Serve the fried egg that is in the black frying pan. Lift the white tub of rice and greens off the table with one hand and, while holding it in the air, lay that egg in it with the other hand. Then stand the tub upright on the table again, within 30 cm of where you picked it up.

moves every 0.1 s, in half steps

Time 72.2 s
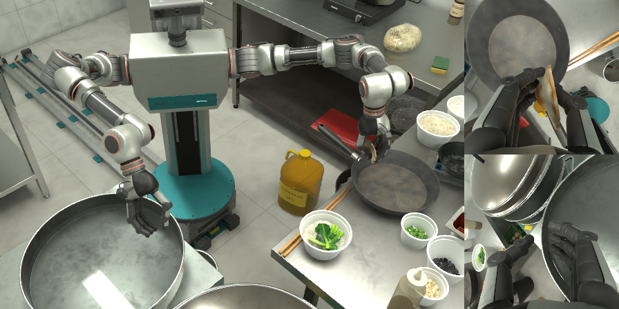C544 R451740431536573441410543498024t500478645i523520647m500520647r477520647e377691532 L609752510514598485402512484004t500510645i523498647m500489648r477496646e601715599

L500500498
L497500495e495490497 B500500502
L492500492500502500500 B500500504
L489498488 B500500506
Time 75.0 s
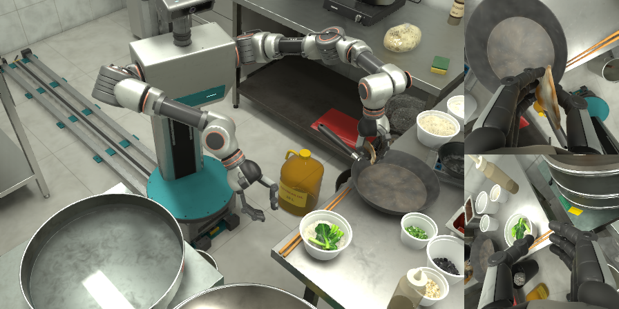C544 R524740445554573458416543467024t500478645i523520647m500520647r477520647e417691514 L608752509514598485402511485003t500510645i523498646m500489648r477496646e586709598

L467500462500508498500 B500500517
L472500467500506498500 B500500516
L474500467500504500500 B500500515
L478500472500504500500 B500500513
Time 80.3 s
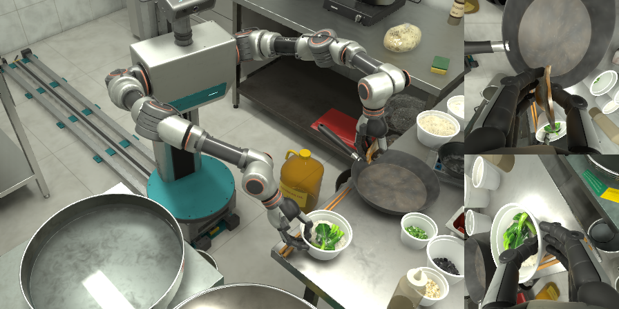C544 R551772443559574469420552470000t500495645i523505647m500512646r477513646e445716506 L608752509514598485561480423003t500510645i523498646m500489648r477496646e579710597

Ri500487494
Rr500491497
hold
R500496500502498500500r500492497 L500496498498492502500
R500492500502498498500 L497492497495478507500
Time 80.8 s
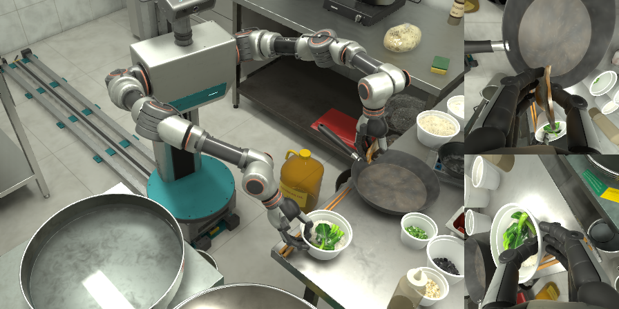C544 R551772443559574469420552470000t500495645i523504647m500511646r477512646e445717506 L608752509514598485563480425003t500510645i523498646m500489648r477496646e579710596

R498486500503500493500 L492488493492466512500
R498476500502500491500 L488482492491456516500
R498466500502500491500 L488480490490450521500
R500460502 L488480490488448521500
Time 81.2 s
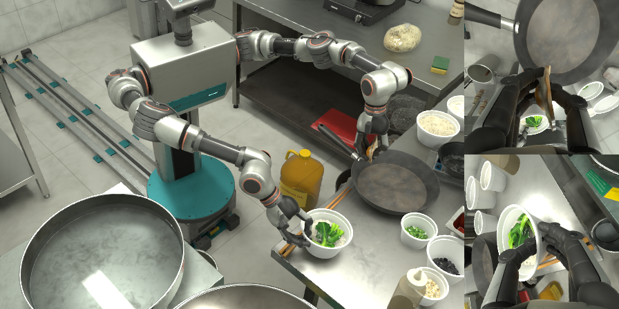C544 R551767443563572471422556471000t500495645i523503647m500511646r477514646e442715506 L606748507507598482585485450003t500510645i523498646m500489648r477496646e578711594

R503458505502498498500 L488482492488446519500
R509460512 L488480492488446521500
R513468520502496498500 L488480490488448521500
R519478529 L487482488490448521500e500490510
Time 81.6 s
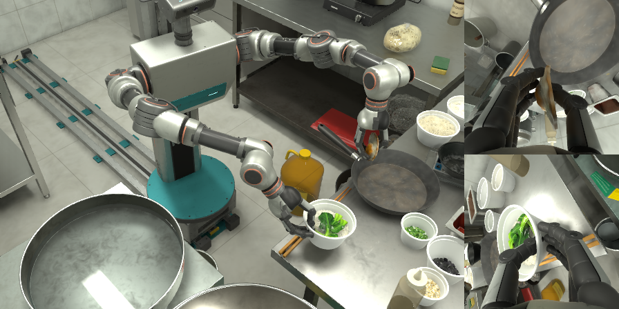C544 R552760444564572472423556470000t500494645i523503647m500511646r477514646e443713507 L604745505501597476599495484003t500510645i523498646m500489648r477496646e578710595

R522484534500494498500 L485482487490448521500
R522488536500494500500e510488510 L482484485488448521500
R522492534500494500500e513488512 L484486483488448519500
R524496534502494498500 L483486479488448519500
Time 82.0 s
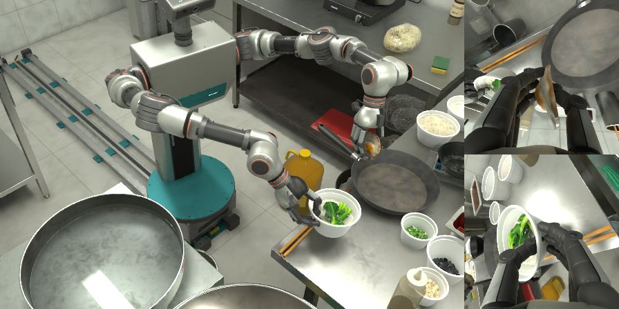C544 R558757452565572474424556467000t500495645i523502647m500511646r477514646e445710509 L600741501498594467595512528003t500510645i523498646m500489648r477496646e579708598

R524496536502494498500 L478488474488448521500
R522494536500494498500 L475492471488448521500
R522492534500494498500 L474494467488446521500
R522496536502494500500 L471496461488446521500
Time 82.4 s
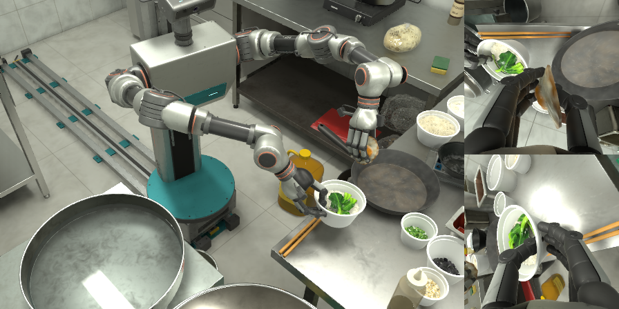C544 R563756460566571477426557463000t500495645i523502647m500511646r477514646e447709511 L595739494499591458573530561003t500510645i523498646m500489648r477496646e578707597

R524498536502494500500 L468498456488448521500
R524496534502494498500 L467500454488448519500
R521494532502496498500 L470502457490452519500
R517496529502496498500 L473500463491458516500
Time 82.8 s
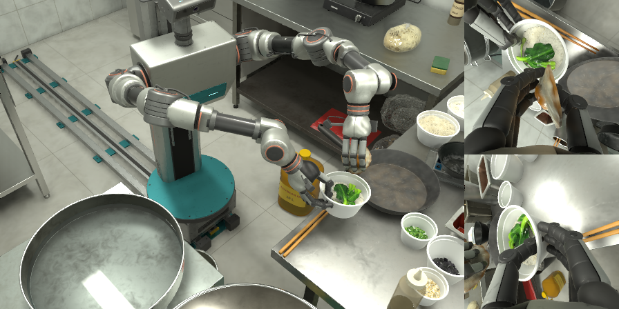C544 R568756468567571480428557461000t500495645i523502647m500511646r477514646e450709513 L588739484503587451539544581003t500510645i523498646m500489648r477496646e574707593

R513496524500496500500e510494508 L479500470492466512500
R510496516e510494508 L485500477494474510500
R506496511502498498500e505496503 L491498486495484505500
L495498495
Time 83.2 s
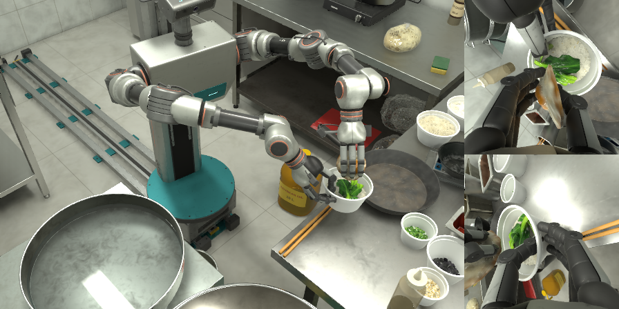C544 R571756472567572482429557459000t500495645i523502646m500511646r477515646e452708514 L585739479507585448519550585003t500510645i523498646m500489648r477496646e570707590

hold
L500500502500500500500
hold
R500498500
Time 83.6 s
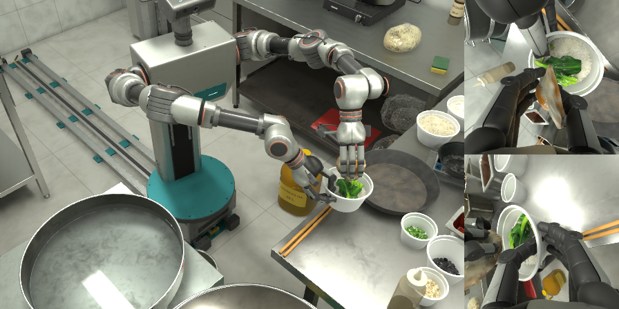C544 R571756472568571482429557459000t500495645i523502646m500511646r477515646e452707514 L585739479507585448518550585003t500510645i523498646m500489648r477496646e570707590

hold
L498498500
hold
hold
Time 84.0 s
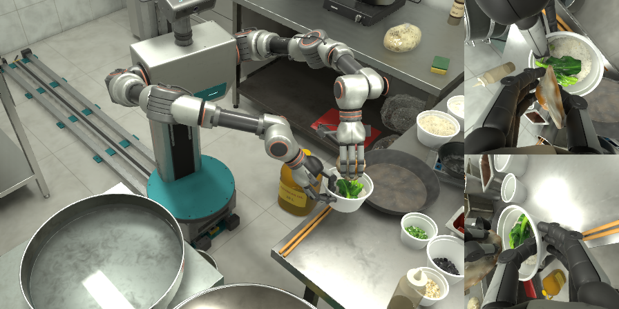C544 R571756472568571482429557459000t500495645i523502646m500512646r477515646e452707514 L584739479507585448518550585003t500510645i523498646m500489648r477496646e570707590

hold
hold
hold
hold
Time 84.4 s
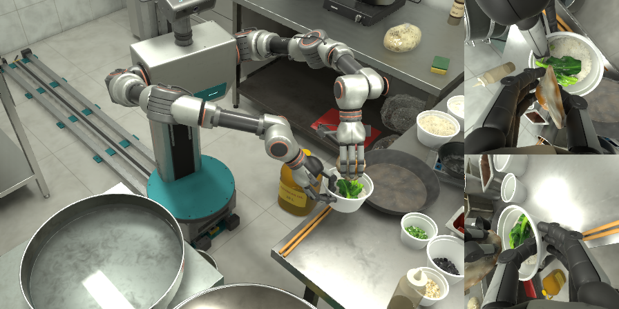C544 R571756472568571482429557459000t500495645i523502646m500512647r477515646e452708514 L585739479507585448518550585003t500510645i523498646m500489648r477496646e570707590

hold
hold
hold
hold
hold
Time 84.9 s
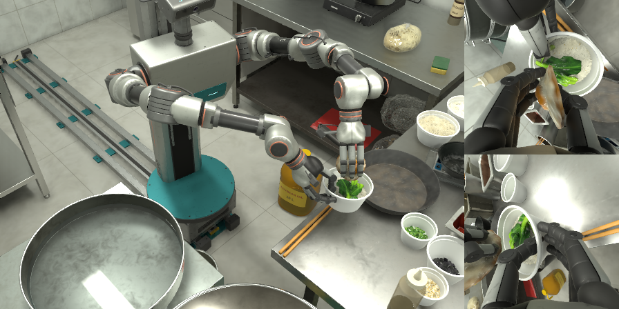C544 R571756472568571482429557459000t500495645i523502646m500512647r477515646e452708514 L584739479507585448518550585003t500510645i523498646m500489648r477496646e570707590

hold
hold
hold
hold
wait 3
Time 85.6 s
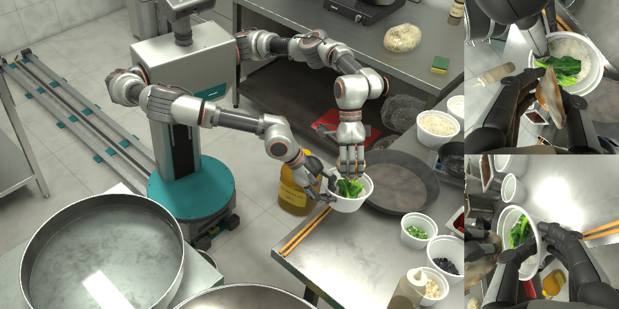C544 R571756472568571482429557459000t500495645i523502646m500512647r477515646e452707514 L584739479507585448518550585003t500510645i523498646m500489648r477496646e570707590

hold
hold
hold
hold
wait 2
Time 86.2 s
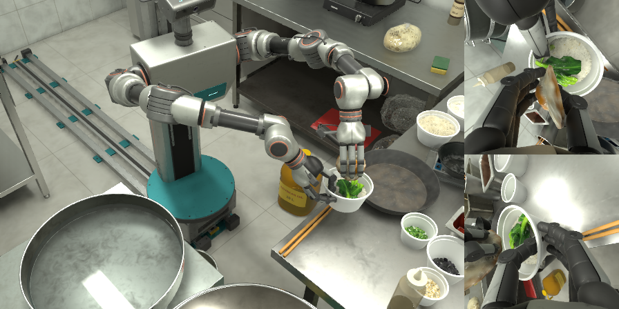C544 R571756472568571482429557459000t500495645i523502646m500512647r477515646e452707514 L585739479507585448518550585003t500510645i523498646m500489648r477496646e570707590

hold
hold
L498512498498500500500
L497524497
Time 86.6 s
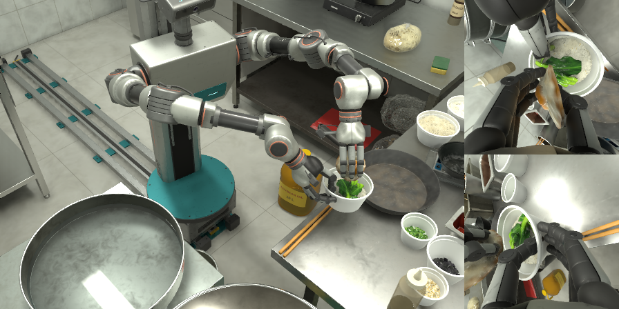C544 R571756472568571482429557459000t500495645i523502646m500512647r477515646e452708514 L584740478507585448518551584003t500510645i523498646m500489648r477496646e571707590

L497532497496500501500
L497534495
L497528497497500503500
L498520498i500501499
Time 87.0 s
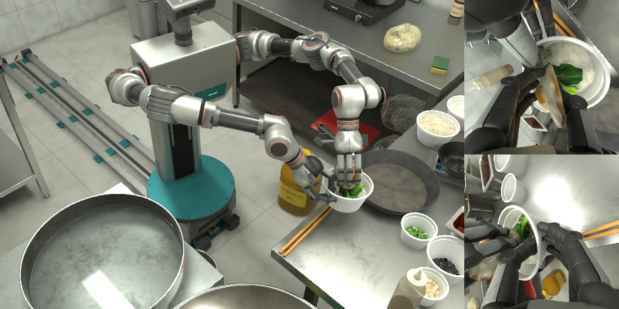C544 R571756472568571482429557459000t500495645i523502646m500512647r477515646e452708514 L584746477507584446518552583003t500510645i523498646m500489648r477496646e574710591

Lt500498499i500497500m500503498r500498500
Lt500499499i500495500r500497500
L500496502502500500500t500506500i500488501m500497499r500490501
L501494504t500501500i500494500m500502499r500496500
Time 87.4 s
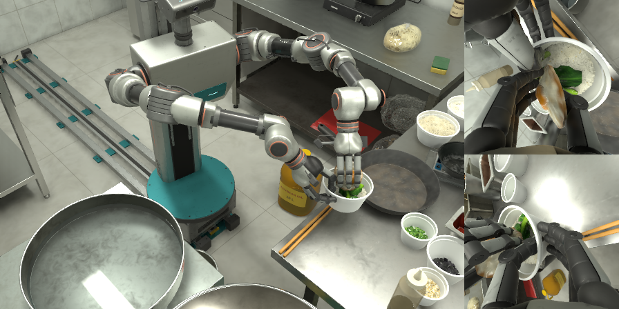C544 R571756472568571482429557459000t500495645i523502646m500512647r477515646e452708514 L584748477506584446518553583005t500511645i523493646m500488647r477492646e574710591

L498494502502500500500t500507500i500492500m500496499r500492500
L499496504t500503500i500498500m500499500r500497500
L502496508502500500500t500509499i500493500m500493500r500492500
L503496514504500499500t500505499i500498500m500498500r500498500
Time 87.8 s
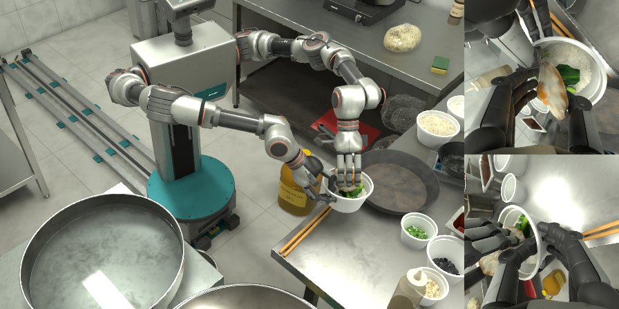C544 R571756472568571482429557459000t500495645i523502646m500512647r477515646e452708514 L584747478506584447518552584012t500516645i523487647m500486647r477487647e574709591

L504496518506500499500t500510499i500493500m500493500r500493500
L504496520506500499500t500506499i500497500m500497500r500497500
L504496520506500499500t500508500i500492500m500492500r500492500
L503496522506500499500t500502500i500495500m500496500r500496500
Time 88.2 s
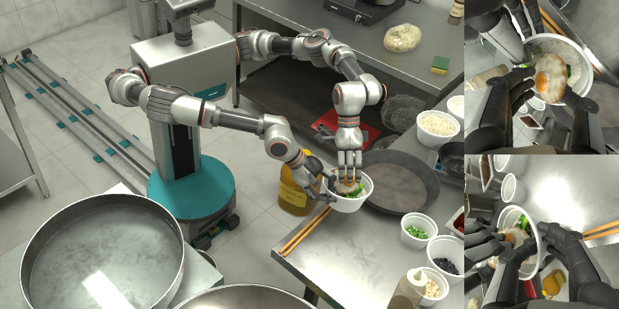C544 R571756472568571482429557459000t500495645i523502646m500512647r477515646e452708514 L585747482507587450518548586028t500525644i523481647m500480647r477480647e575708593

L503494522508500498500t500505501i500491500m500492500r500491500
L505492521508500498500t500501501i500495500m500496500r500496500
L502480518t500507501i500491500m500492500r500492500
L504464520504500499500t500511500i500488500m500488500r500488500
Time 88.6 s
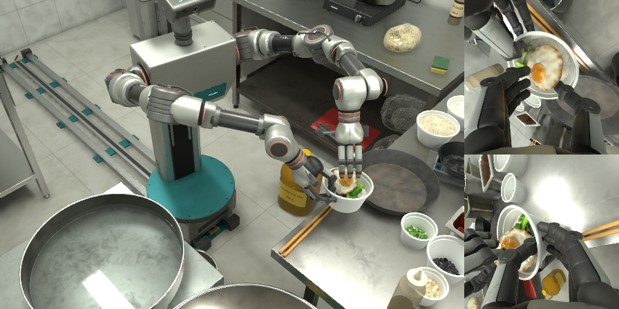C544 R571756472568571482429557459000t500495645i523502646m500512647r477515646e452708514 L586745486508589454519544588037t500529645i523474647m500474647r477474647e576705596

L510452535506500499500
L515450552
L521460567502500500500
L527474576t500502500
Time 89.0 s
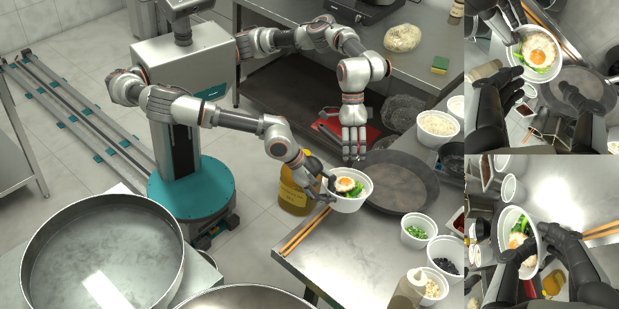C544 R571756472568571482429557459000t500495645i523502646m500512647r477515646e452707514 L589735497509590456519541589058t500538645i523463647m500463647r477463647e579699604

L523484567
L517490550
L508494527
hold
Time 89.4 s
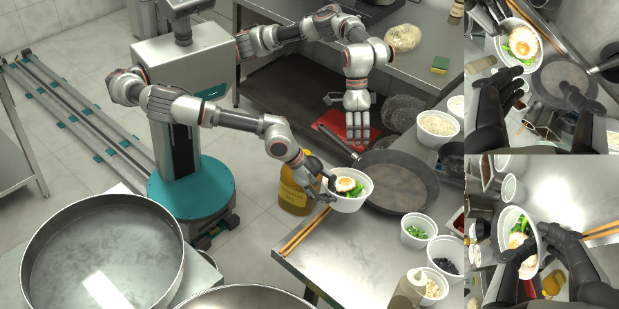C544 R571756472568571482429557459000t500495645i523502646m500512647r477515646e452707514 L593732508509590457519541589059t500539645i523462647m500462647r477462647e585697615

hold
hold
hold
hold
hold
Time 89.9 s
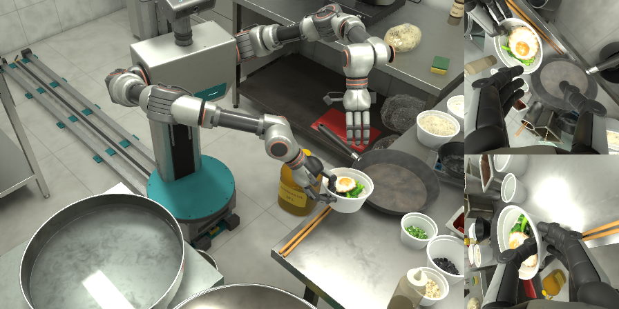C544 R571756472568571482429557459000t500495645i523502646m500512647r477515646e452708514 L593732508509590457519541589059t500539645i523462647m500462647r477462647e585697615

hold
R486498481502504500500 L501498512
R471500461506506499500 L502496526e506488527
R457502444508508498500 L500492539
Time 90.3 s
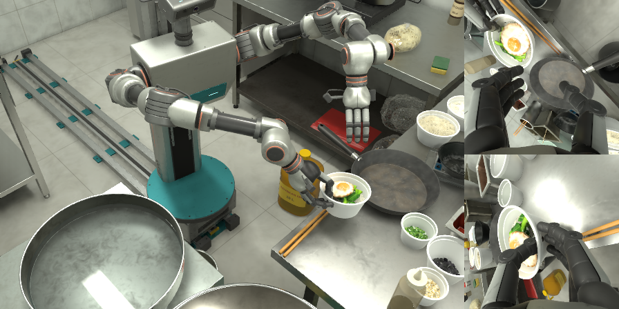C544 R567757466567572482428558463000t500495645i523502646m500512647r477515646e450709513 L593732512509590457519541589059t500539645i523462647m500462647r477462647e585696618

R450502431509512496500 L500492545
R447502426509512496500 L501492549
R449508427510512498500 L501492549
R452520431508512498500 L502492549
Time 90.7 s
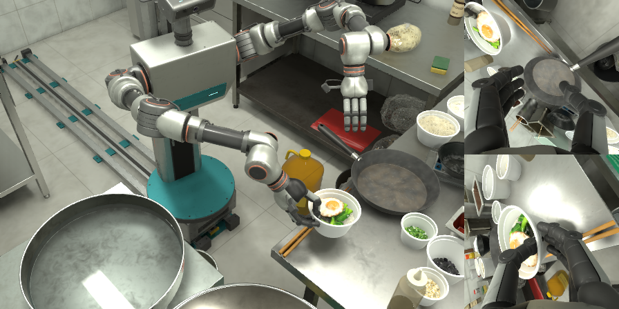C544 R556758450566572480425561474000t500495645i523502646m500512647r477515646e445714507 L593730523509590457519541589059t500539645i523462647m500462647r477462647e589694628

R458534440508510498500e490528484 L502492549
R473546463e495526489 L501494543
R491548486502502500500 L502494536
R498540498 L500496527
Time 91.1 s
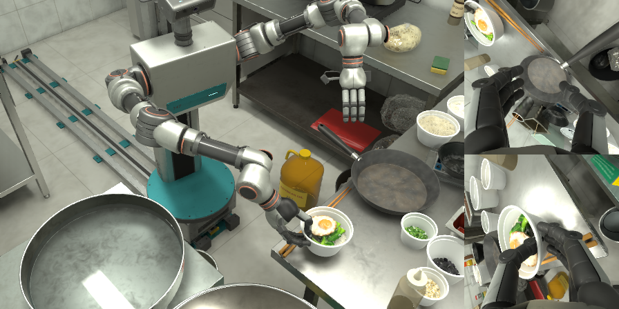C544 R551768443565573480424562478000t500495645i523502646m500512647r477515646e443720505 L594729531509590457519541589059t500539645i523462647m500462647r477462647e591694637

R500528502 L500496518
R500514502497500507500 L498498511
R500504500496500511500
R500500502498500509500 L502500502
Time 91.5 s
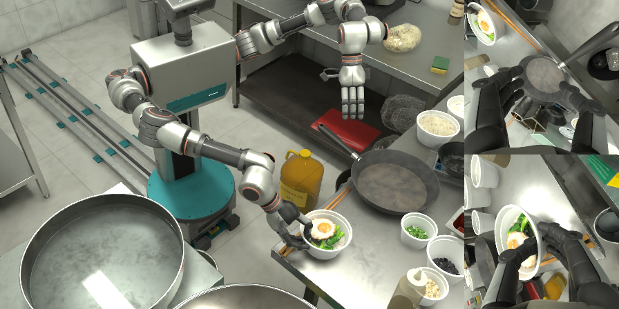C544 R551771443562575479422558477000t500495645i523502646m500511647r477514646e445721505 L593728533509590457519541589059t500539645i523462647m500462647r477462647e592694640

hold
hold
hold
hold
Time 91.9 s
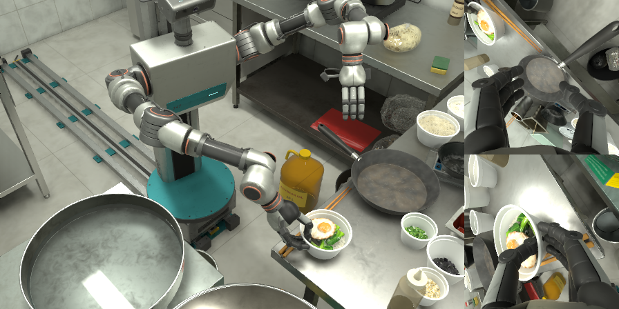C544 R551772443561576478421557477000t500495645i523502646m500511647r477513646e446721506 L594728533509590457519541589059t500539645i523462647m500462647r477462647e592694639

hold
R500500500498500500500t500516491i500492496m500492496r500492497
Rt500505496i500500498m500497498r500496499
Rt500492500i500509500m500503500r500501501
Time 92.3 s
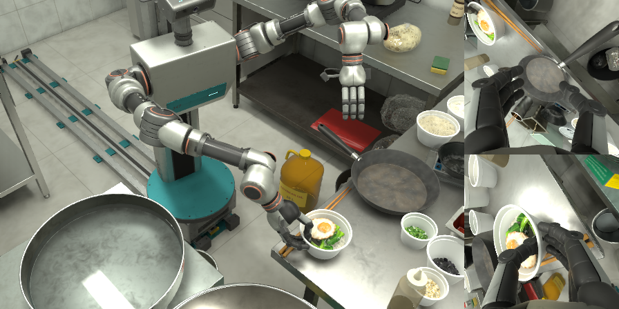C544 R551772443561576478421556477000t500494644i523503646m500512646r477513646e446721506 L594728533509590457519541589059t500539645i523462647m500462647r477462647e592694639

Rt500488500i500513500m500504500r500503501
Rt500488501i500513501m500505501
Ri500508500m500503500r500503500
Rt500496500i500503500r500501500
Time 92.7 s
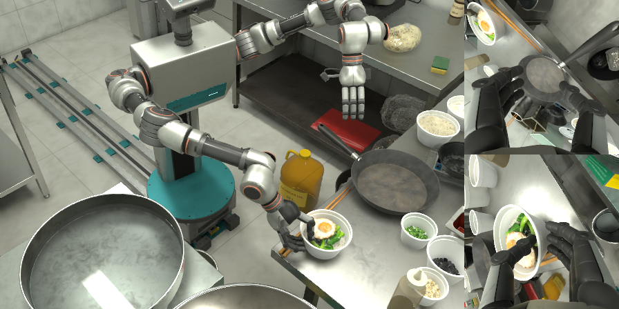C544 R551771443561576478421556477016t500482645i523516646m500516647r477516647e446721506 L594728533509590457519541589059t500539645i523462647m500462647r477462647e592694639

Rt500499500
R500494500t500495500i500505501m500505500r500505500
R498480500t500493500i500507500m500507500r500507500
R498464500i500506500r500506500
R496450499
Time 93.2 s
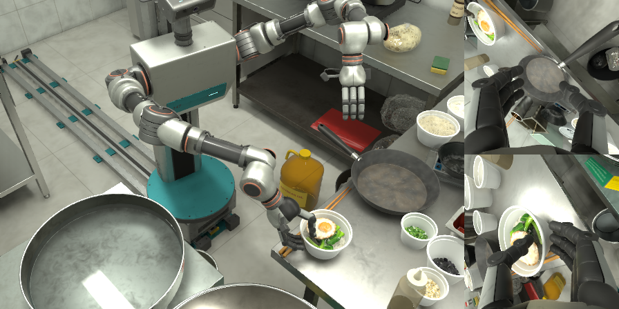C544 R551767443561576478421556477027t500477645i523521646m500522646r477522647e446719506 L594728533509590457519541589059t500539645i523462647m500462647r477462647e592694639

R489438505498500500500
R478426513492498502500e466440503
R468424523486496503500e450426505
R458430534482496504500e436420508
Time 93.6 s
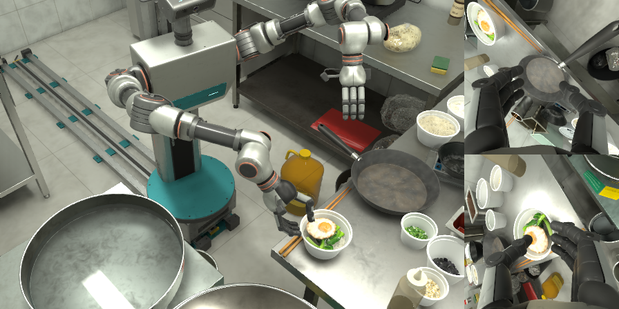C544 R546752445560575474420554472030t500475645i523522646m500523646r477523647e439707507 L594728533509590457519541589059t500539645i523462647m500462647r477462647e592694639

R455436538480496504500e433420513
R453436539481494506500e437424520
R459442536483494506500
R466454530487496505500
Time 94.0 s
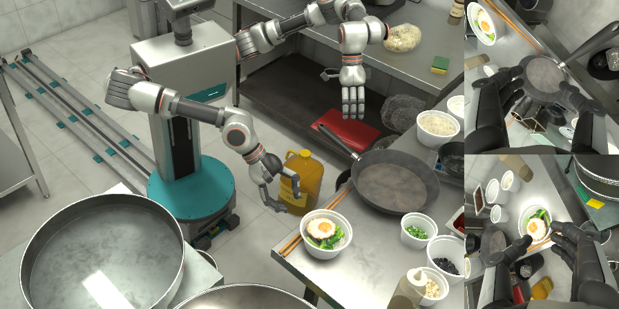C544 R536738453559573465420546462030t500475645i523523646m500523646r477523647e425691511 L594728533509590457519541589059t500539645i523462647m500462647r477462647e592694639

R478472519490498502500
R492488508
hold
hold
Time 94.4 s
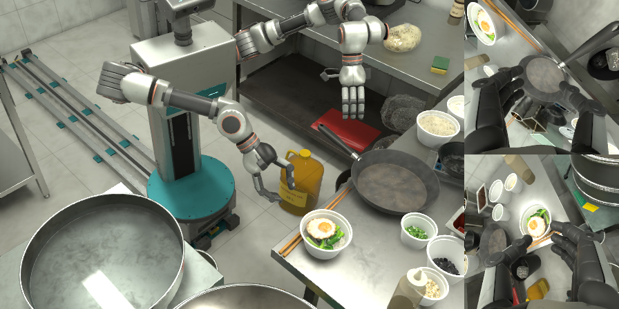C544 R534734456558572462420544459030t500475645i523523646m500523646r477523647e421687513 L593728533509590457519541589059t500539645i523462647m500462647r477462647e592694639

hold
hold
hold
hold
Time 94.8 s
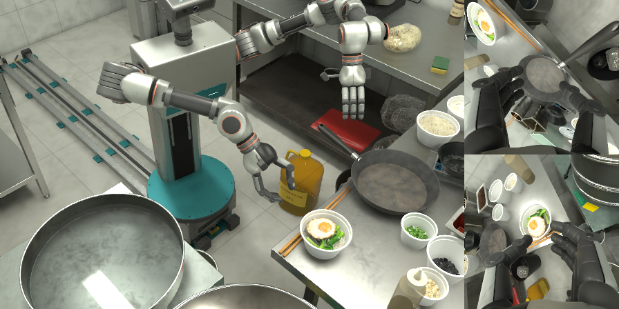C544 R534734456558572462420544459030t500475645i523523646m500523646r477523647e421687513 L594728533509590457519541589059t500539645i523462647m500462647r477462647e592694639

hold
hold
hold
hold
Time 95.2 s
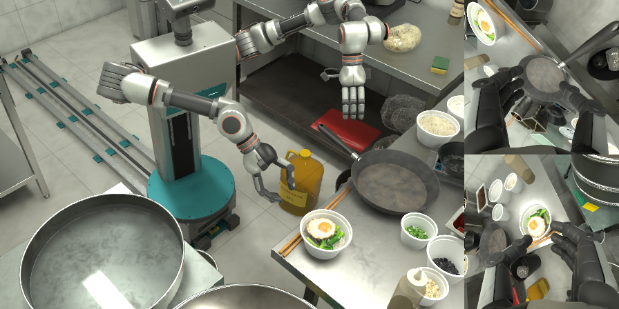C544 R534734456558572462420544459030t500475645i523523646m500523646r477523647e421687513 L594728533509590457519541589059t500539645i523462647m500462647r477462647e592694639

done
